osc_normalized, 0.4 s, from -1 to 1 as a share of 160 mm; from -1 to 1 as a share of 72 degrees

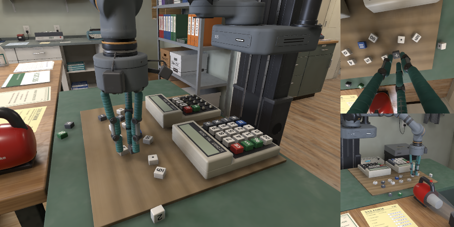R 588 272 63, 1 1 -100, -57 82 0, 27. Camera 663 676 328, -37 -83 -43, -91 41 0

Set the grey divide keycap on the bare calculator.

[-0.396, -0.473, 0.197, 0.000, 0.003, -0.335, 0.64]
